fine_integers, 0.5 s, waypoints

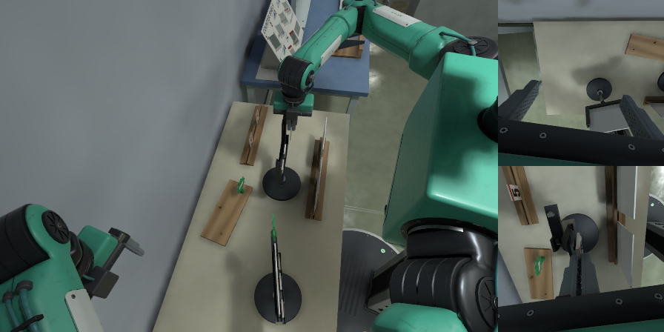R 435 -172 293, 0 0 -100, -97 -23 0, 3. L 544 424 516, 0 0 -100, 0 -100 0, 110. Base. Camera 273 397 996, 27 -46 -84, -91 -40 -8
43491,-17247,29303,-24676,19440,-2,280,54371,42356,51555,31410,4,-39,11000,0,0,0

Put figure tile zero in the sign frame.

44534,-16930,27404,-24669,19445,-8,0,54355,42373,51557,31413,5,-41,11000,8,11,-2
